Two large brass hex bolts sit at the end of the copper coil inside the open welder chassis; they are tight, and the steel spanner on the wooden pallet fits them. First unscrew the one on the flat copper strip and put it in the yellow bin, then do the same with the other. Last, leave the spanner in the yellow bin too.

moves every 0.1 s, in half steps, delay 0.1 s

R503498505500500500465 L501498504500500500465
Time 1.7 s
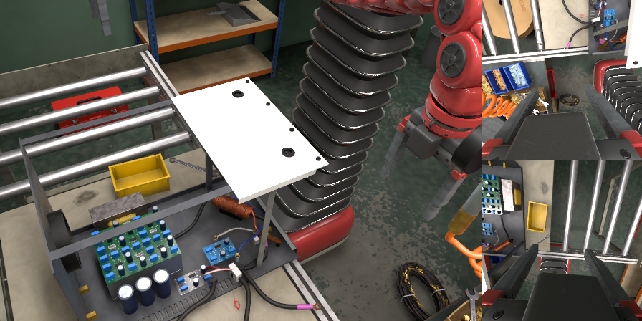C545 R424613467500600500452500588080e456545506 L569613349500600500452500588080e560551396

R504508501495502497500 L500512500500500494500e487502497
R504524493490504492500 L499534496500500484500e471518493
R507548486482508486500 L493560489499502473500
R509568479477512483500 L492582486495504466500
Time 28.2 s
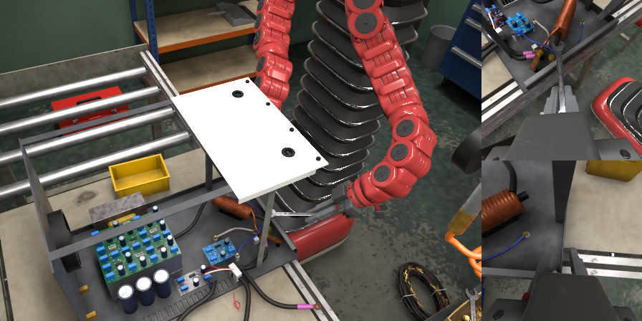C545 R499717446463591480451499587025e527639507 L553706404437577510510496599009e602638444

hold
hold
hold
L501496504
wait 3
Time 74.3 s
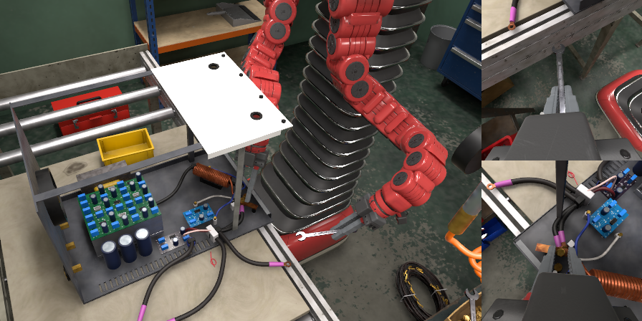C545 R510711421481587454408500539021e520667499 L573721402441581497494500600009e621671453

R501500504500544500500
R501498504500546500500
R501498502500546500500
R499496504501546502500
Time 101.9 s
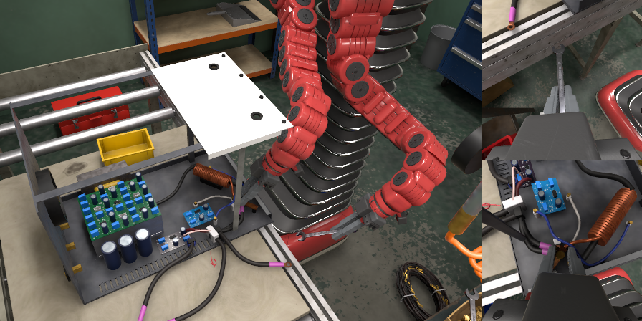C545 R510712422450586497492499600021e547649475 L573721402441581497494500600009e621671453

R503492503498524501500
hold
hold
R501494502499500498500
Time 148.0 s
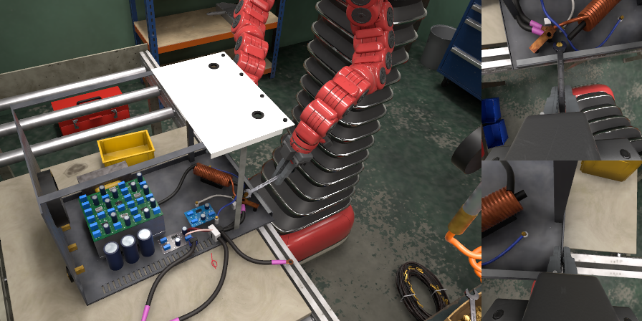C545 R484717473461591482452496588003e512644534 L535708437468595498458487590010e590642476

R501498502 L499496504
hold
hold
L500498500
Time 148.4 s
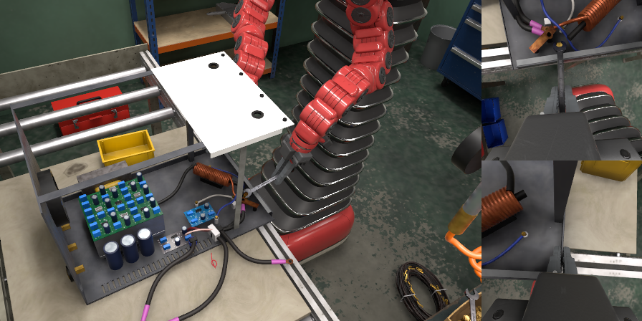C545 R484717473462591482452497588003e512644534 L535708437468595498458487590010e590642475

R502498499
L501498498
L504498491500502500500
L508498481502506501500
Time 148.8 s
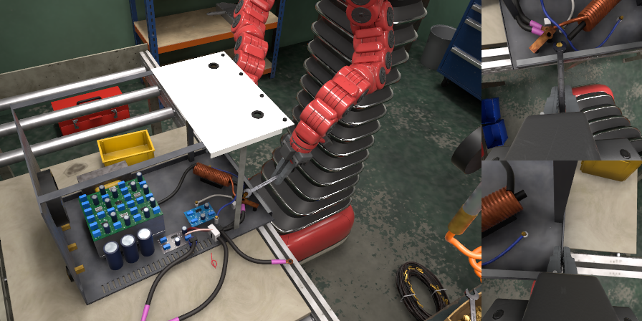C545 R484717473462591482452497587003e512644534 L535708437468595498458487590010e590642475

L510498475502510501500
L511496472501508502500
L509496481498504501500
hold
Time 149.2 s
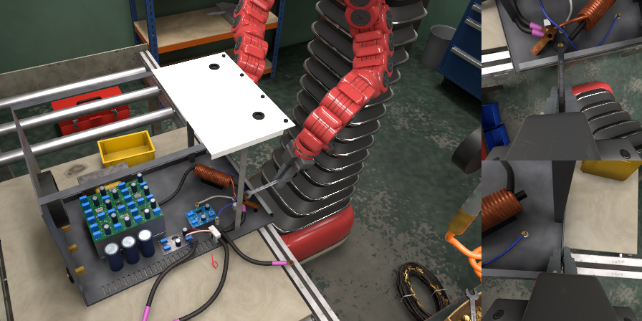C545 R484717472462591481451498587003e512644534 L536708434466594504465484592010e590642470

hold
L505496497
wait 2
R503500503 L496498524498486499500
R510502497 L485498552498476499500
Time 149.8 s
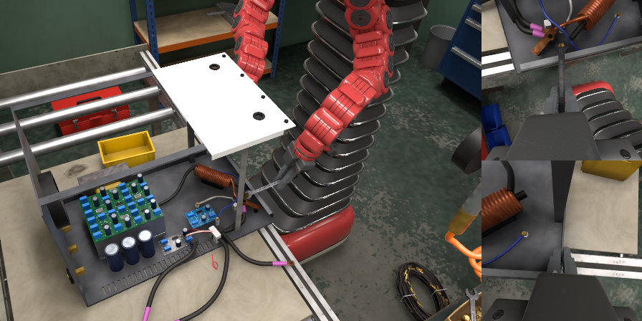C545 R485717472462591481451498587003e512644534 L536708433466594504466484593010e590642469

R516502492 L476498573498470501500
R523504486 L470498582501472502500
R505498495495498497500 L504498493500504500500
R503498497498500499500 L503496497500504500500
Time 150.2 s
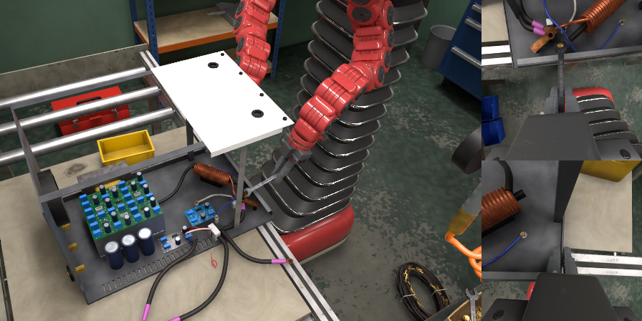C545 R483717475459590487453492588004e513644532 L534708439468595496453488587011e589643479

hold
hold
hold
hold
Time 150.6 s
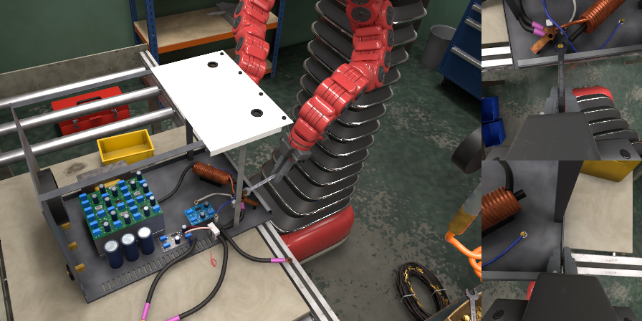C545 R483717474460590485453493588004e513644533 L534707438467594497456488589010e590643477

R502498499
L503498503
hold
hold
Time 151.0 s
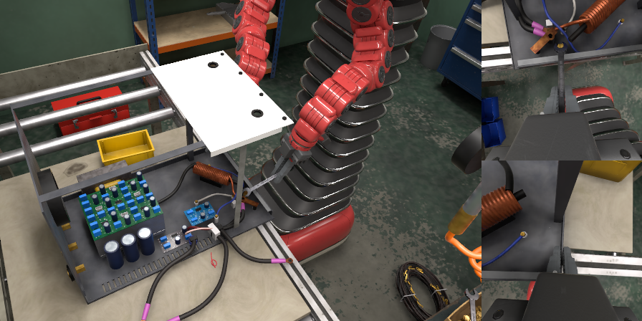C545 R483717474460590485453493588004e513644533 L534707438467594497456488589010e590643477

hold
L504500509502498499504
L506502513504500501500
hold
L506500513
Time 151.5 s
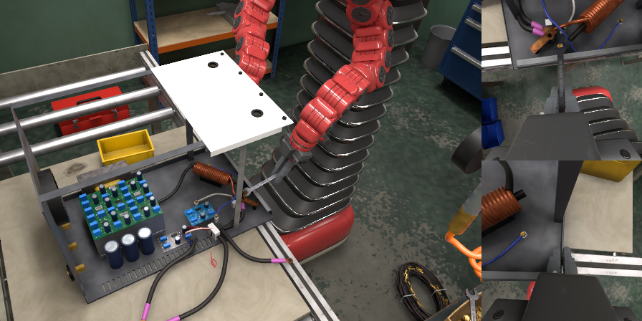C545 R483717474460590485453493588004e513644533 L534708439466594498456486589010e590643477

L507496513500498500500
L512494513501498502500
L514492515499498502500
L519490516499498504500
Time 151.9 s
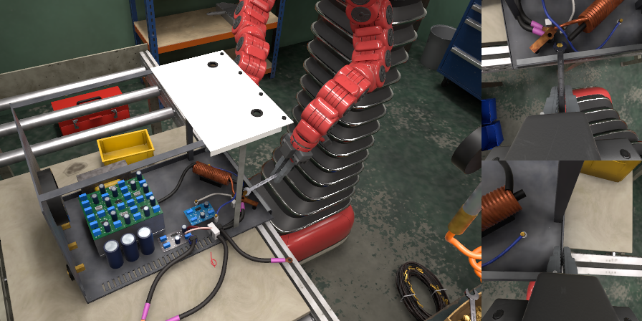C545 R483717475459590486453493588004e513644533 L534708439465594498456486589011e591643478

L517490516499498504504
L516490514499498504500
L512492513
L509494512500498500490
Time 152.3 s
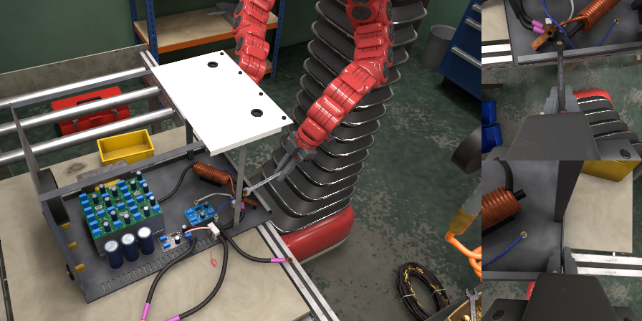C545 R483717475459590486453493588004e513644533 L536707440462593496456486589010e593642481

hold
hold
hold
hold
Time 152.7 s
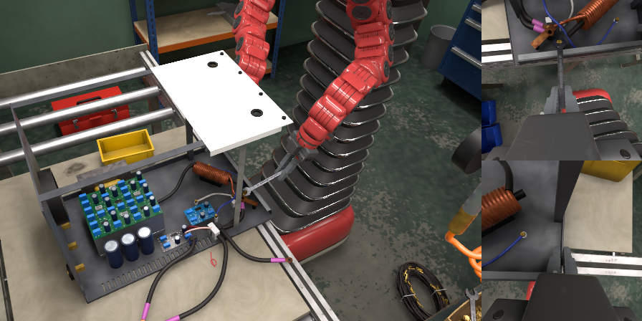C545 R483717475459590486453493588004e513644533 L537706440462592496457486589009e594642482

hold
L505498505502504499500
L508498498504512499500
L509498494504518499500
L510498489504520499500
hold
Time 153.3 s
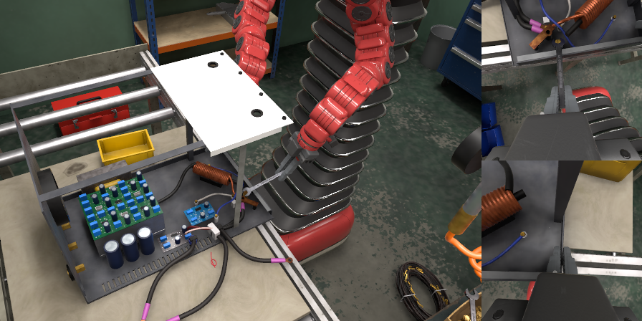C545 R483717474460590485453493588004e513644533 L537706439462593500461484591009e594642478

L503498497502508499500
hold
hold
hold
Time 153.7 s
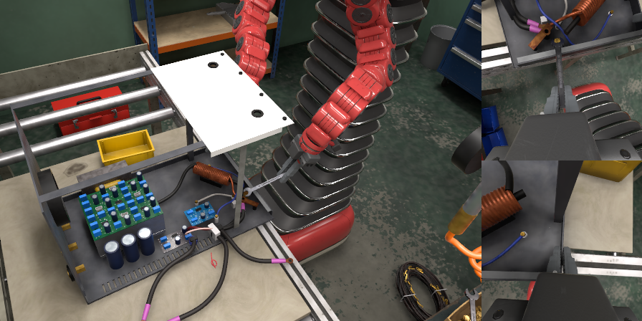C545 R483717474460590485452493588004e513644533 L538707438462593503467483593009e594641475

L502496493501502498500
L504496484501500496500
L505496478
L506496478497496497500
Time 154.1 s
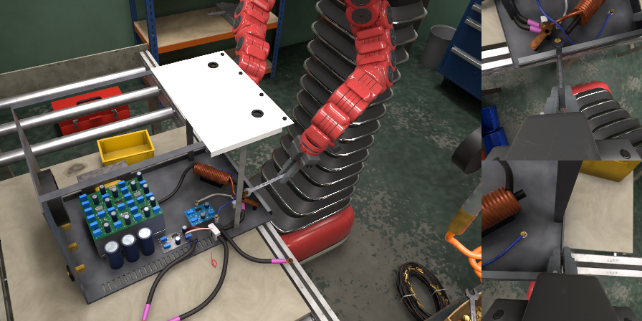C545 R484717474460590485452494588004e513644533 L538706437464593505468483593009e594641473

L506498482
hold
hold
hold
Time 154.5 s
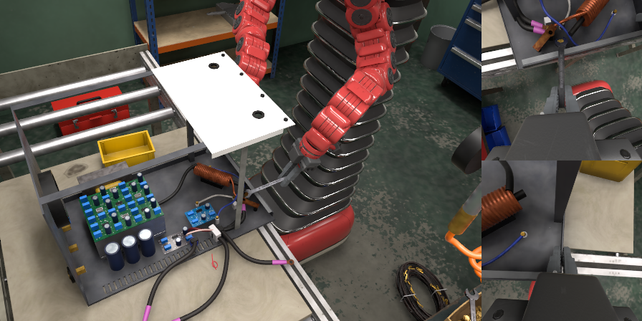C545 R484717473460590484452494588004e513644533 L539706434464593505468483593010e593641471

hold
Le513490494
Le525482483
Le534472472
Le533468468
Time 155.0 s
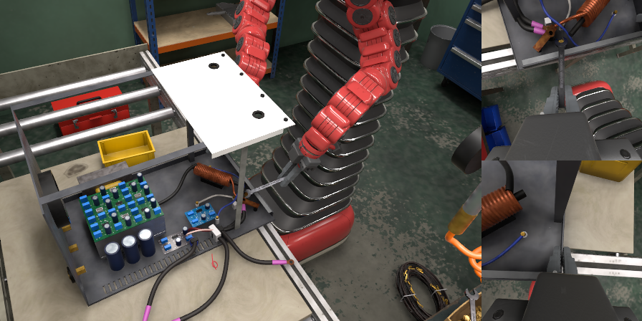C545 R484717473460590484452494588004e513643533 L538706434464593504467483593010e595640469

Le531464467
Le524464467
Le522460465
Le517458464
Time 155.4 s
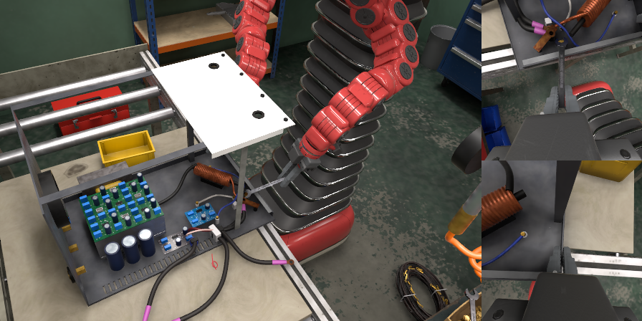C545 R484717473460590484452494588004e513644533 L538706434464593504467483593010e601634463

L505498503497496497500e512458468
R503500503 L498498525497488497500e509472496
R509500496 L489498553497476497500e504492530
R518502489 L483498575499470498500e501512560
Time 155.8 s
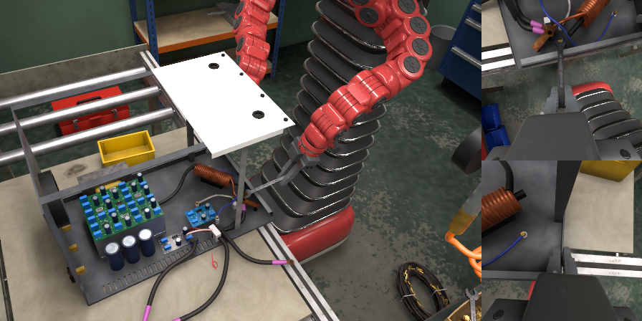C545 R484717473460590485452494588004e513644532 L538706436465594502464485592009e603627459

R525504483 L476498587501470502500e498522571
R533506475498500499500 L469496603507472504500
R501498504500500500500 L501496504500500500500
hold
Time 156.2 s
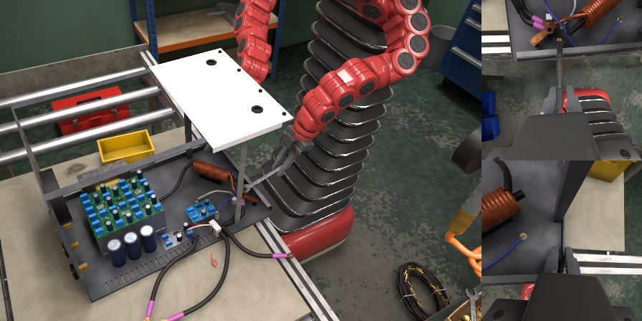C545 R482717477456589491455487588014e514644532 L535707446467594493448488585018e603629469

R511496487
L505500488
L499500498
hold
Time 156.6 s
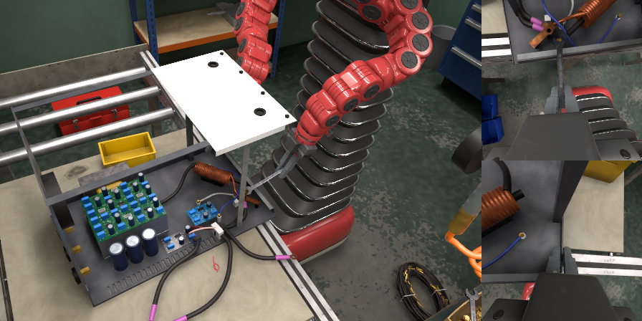C545 R483717475457590488453489587005e514644531 L538707442466594495454488588009e604628465

R500498506
R502498506 L497498503
hold
hold
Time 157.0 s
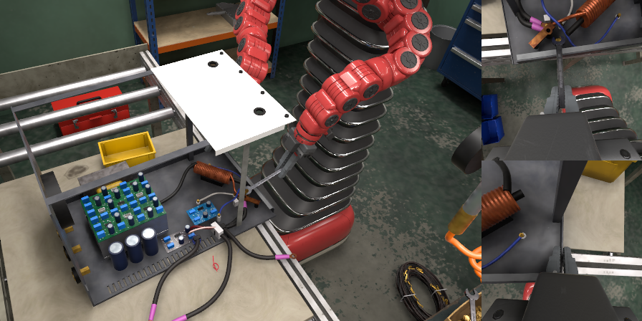C545 R483717475457590488453489587005e514644532 L537706442467594496454488588009e604628465

R502498501 L499500498
L500498500e498508509
L503496503e501510518
L507492504e504508524
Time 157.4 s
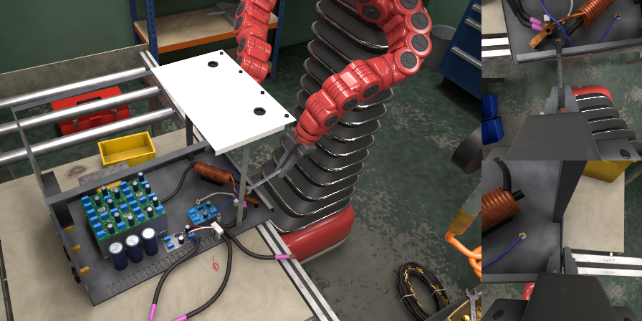C545 R483717475457590488453489587005e514644532 L537706442467594495454488588009e604628465

R504498499 L514490505e509504525
R509498494 L521488503499500502500e512500522
R512498484 L528486497499502502500e515496517
R516498475 L537486490500506500500e516494512
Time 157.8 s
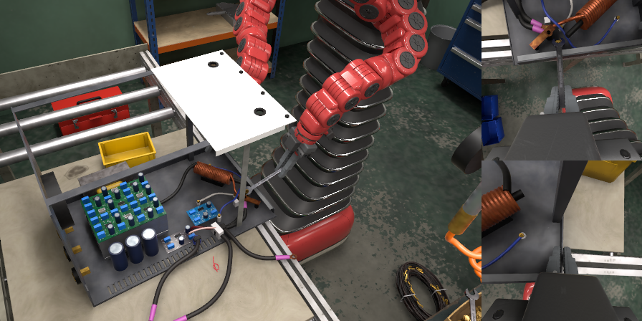C545 R483717474457590488453489588005e514643531 L537705442465594495454488588009e604629469

R518498468 L543486482501512502500e517496508
R521498463 L549484475499516502500e518496504
R526498458 L552484470499520504500e519496495
R528496455 L537492453498522507500e511506479
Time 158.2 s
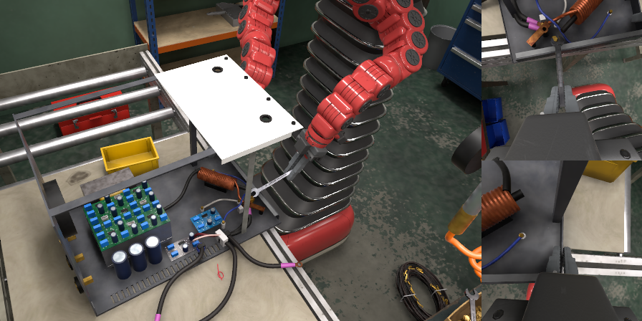C545 R487717467457590488453489587005e518643523 L545703437463593497462488592009e607629470

R529496453500502500500 L529496447498524507500e504514474
R531496453 L529494447498524507500e501514473
R531496453 L534494450497524505500
R528496455 L531494454497524505500
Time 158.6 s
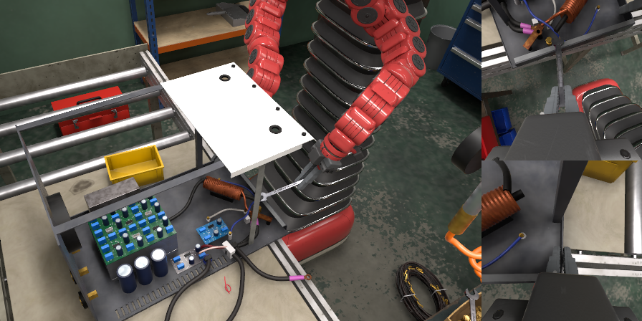C545 R491717460458590488452490587005e522642517 L550703428459591501474487596009e608631467

R525496460 L531494454495524505500
R520496468 L527494460496524507500
R518494473 L522494467498522507500
R513494480 L519492476497520505500
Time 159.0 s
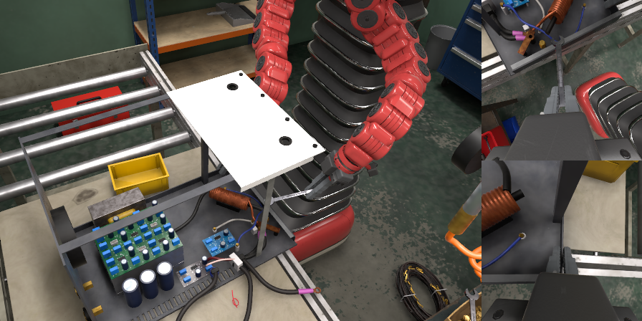C545 R496717452458590487452490587005e527639508 L555702420456590506490488599009e609631460

R508494490 L514494484497518505500
R505494497 L510494489497516503500
R501494502
L502496501
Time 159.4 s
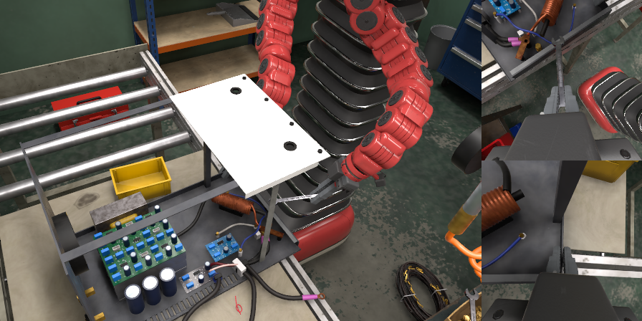C545 R497717449458590487452490587005e529638505 L558702417454588510501489599009e609631455

hold
hold
hold
hold
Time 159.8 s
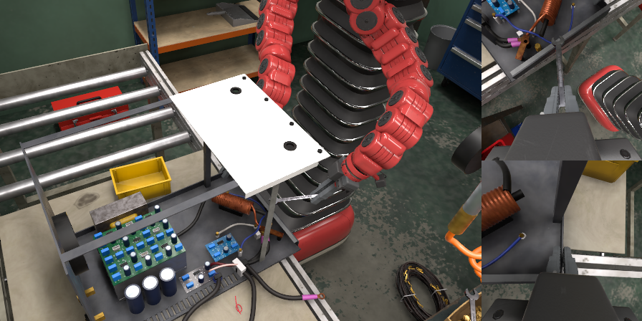C545 R497717449458590487452490587005e529638504 L558702417455589510502489599009e609631455

hold
hold
hold
R499492504 L502496501
